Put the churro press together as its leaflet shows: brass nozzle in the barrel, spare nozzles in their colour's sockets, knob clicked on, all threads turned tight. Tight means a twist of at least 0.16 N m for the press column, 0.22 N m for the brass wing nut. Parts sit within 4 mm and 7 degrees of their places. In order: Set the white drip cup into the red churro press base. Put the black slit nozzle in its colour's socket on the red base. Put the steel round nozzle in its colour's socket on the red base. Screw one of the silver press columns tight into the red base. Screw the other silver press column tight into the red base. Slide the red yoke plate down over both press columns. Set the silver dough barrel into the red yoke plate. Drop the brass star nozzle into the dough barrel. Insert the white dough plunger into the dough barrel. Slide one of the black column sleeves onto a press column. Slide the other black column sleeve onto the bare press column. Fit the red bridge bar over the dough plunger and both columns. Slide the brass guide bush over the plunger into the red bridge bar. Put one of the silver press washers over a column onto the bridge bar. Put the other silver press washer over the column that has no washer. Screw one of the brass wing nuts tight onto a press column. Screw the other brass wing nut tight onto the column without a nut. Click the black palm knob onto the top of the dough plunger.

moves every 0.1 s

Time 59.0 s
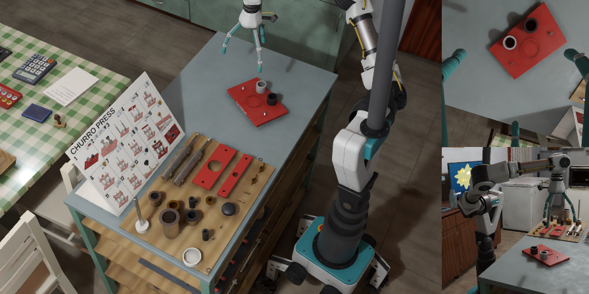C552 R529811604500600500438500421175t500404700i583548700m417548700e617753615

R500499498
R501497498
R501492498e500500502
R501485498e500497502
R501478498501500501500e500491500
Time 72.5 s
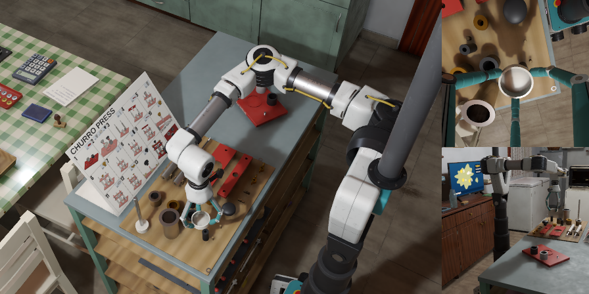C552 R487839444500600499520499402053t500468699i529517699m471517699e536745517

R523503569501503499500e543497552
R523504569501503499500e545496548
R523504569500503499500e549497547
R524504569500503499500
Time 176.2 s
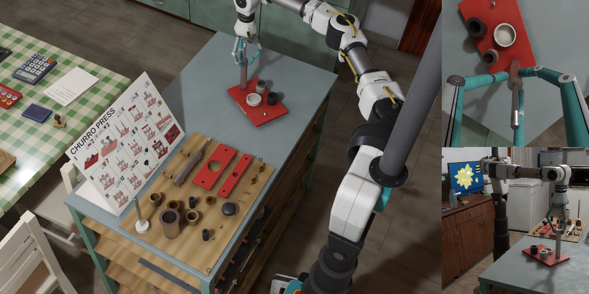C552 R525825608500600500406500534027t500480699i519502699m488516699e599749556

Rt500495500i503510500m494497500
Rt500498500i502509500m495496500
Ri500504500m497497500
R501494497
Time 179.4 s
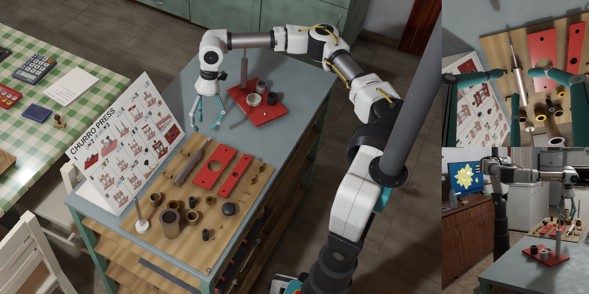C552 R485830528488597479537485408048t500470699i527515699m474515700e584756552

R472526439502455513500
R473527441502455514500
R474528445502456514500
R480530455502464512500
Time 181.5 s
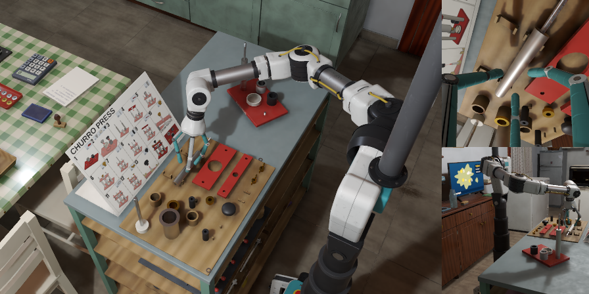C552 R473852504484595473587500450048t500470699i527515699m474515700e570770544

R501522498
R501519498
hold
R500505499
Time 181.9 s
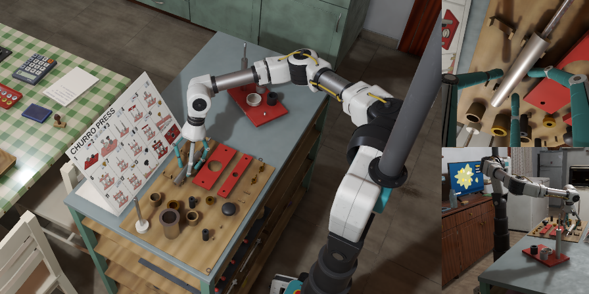C552 R473858504484595473587500450048t500470699i527515699m474515700e570774543

hold
Rt500503500i498499500m503498500
Rt500505500i496498500m505497500
Rt500505500i496498500m505497500
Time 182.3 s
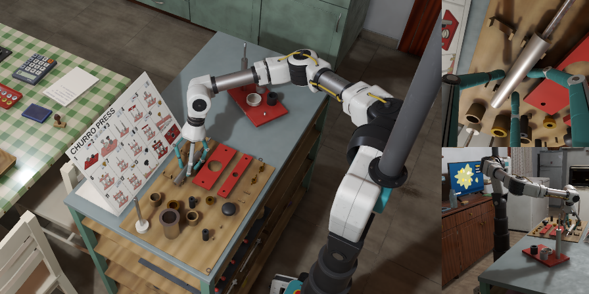C552 R473859504484595473587500450040t500474699i524514699m478513700e570774543

Rt500505500i496498500m505497500
Rt500505500i496498500m505497500
Rt500500499i496498500m501499499
Rt500499500i496498500
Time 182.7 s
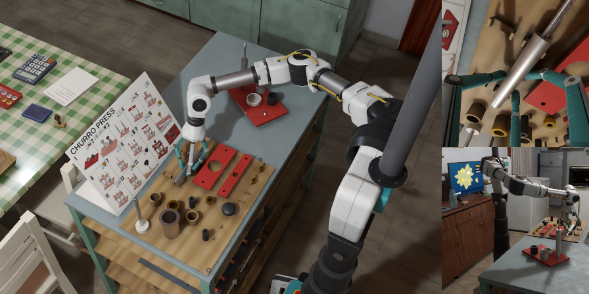C552 R473859504484595473587500450034t500476699i519511699m480512700e570774543

Ri496498500
Ri496497500
Ri496497500
Rt500505499i495497499m505497499
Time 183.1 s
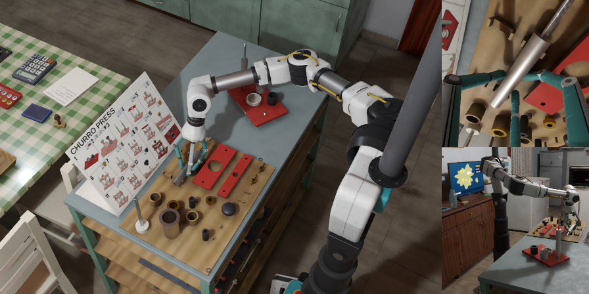C552 R473859504484595473587500450031t500475700i516510700m480511699e570774543

Rt500514496i487492494m515492495
Rt500521493i478486490m523487491
Rt500522493i478485490m520486492
Rt500523492i483483491m512486494
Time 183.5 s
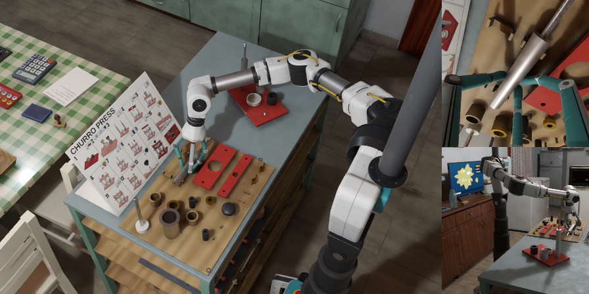C552 R473859504484595473587500450018t500477699i507509697m493510696e570774543

Rt500522493i488482493m507485496
hold
Ri489481493m506484496
hold
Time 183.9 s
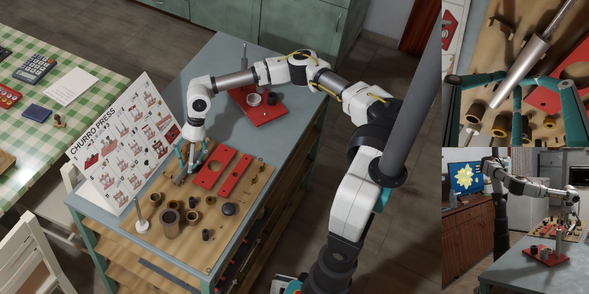C552 R473859504484595473587500450018t500477699i506508697m492509696e570774543

Ri491480493m506483496
hold
Ri492480493m505484496
Rm503484496
R501497499
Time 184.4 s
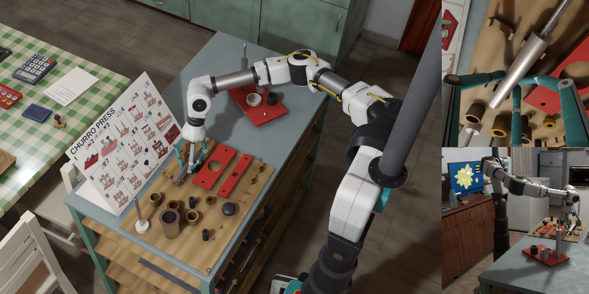C552 R473859504484595473587500450017t500476699i507507697m492508696e570774543

Rt500524492i493480493m502484496
R500497499
Ri494480494m501484497
hold
Rt500525492m500483497
hold
R500493499
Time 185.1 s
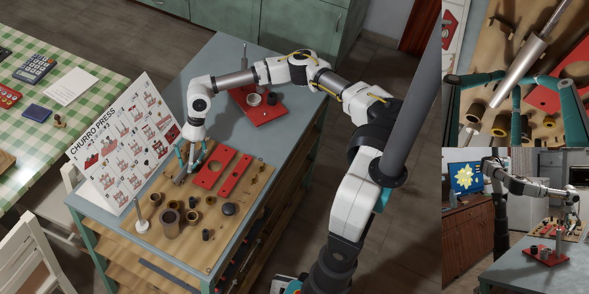C552 R473859504484595473587500450018t500475699i507507697m492507696e570774543

R500485499
R500476499502501499500
R501470499505501497500
R505468501510501494500
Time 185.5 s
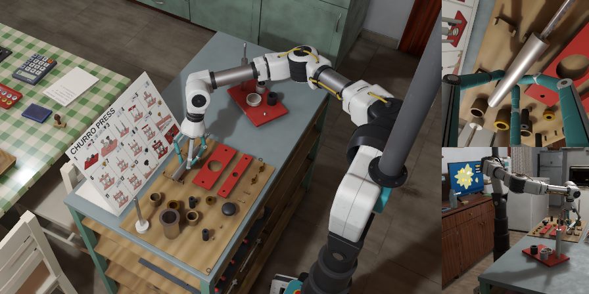C552 R473852504486596476586500449017t500474699i507506697m491506696e570771543

R509466504514500490500
R516468510518500488500e482464496
R524472518520500487500
R531479525520501487500
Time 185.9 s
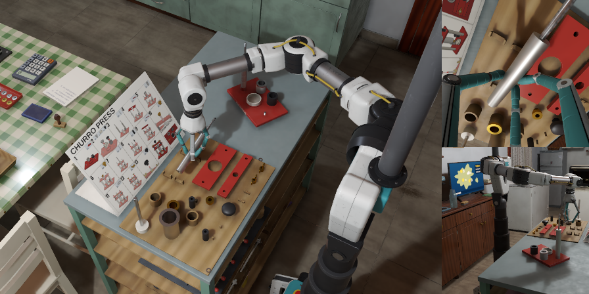C552 R479843509498600494586499449017t500474699i507506697m491506696e565760543

R537485531520501487500
R540489533520501487500
R541492534521501487500
R540493533521501487500
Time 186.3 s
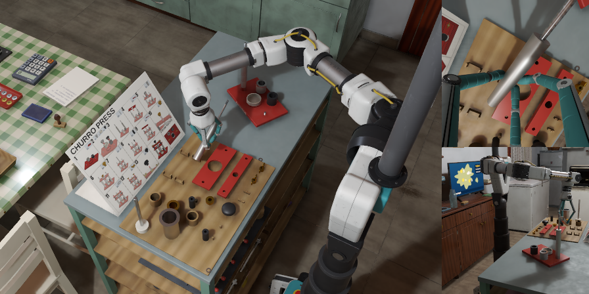C552 R493840522512598517585498447017t500474699i506506697m491506696e565753543

R540494533521501487500
R540495533521501486500t500527491i496482494m501485497
R540495534521501486500
R540495533520500487500
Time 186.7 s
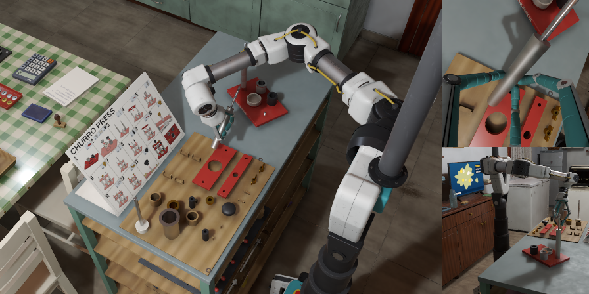C552 R507838535527588538584498446017t500474699i506506697m490506696e565749544

R540495533520500487500e498486499
R541495534520500487500
R541496534521501487500
R541496534521501488500e497492498
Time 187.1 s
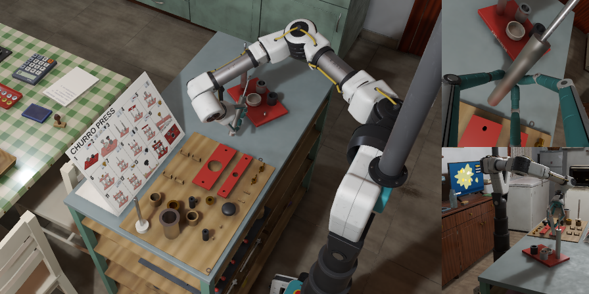C552 R521836547539573556584498445017t500474699i506506697m490506696e565745544

R541497534521501488500
R541496535521501488500
R541497534521500487500
R541497534520500487500
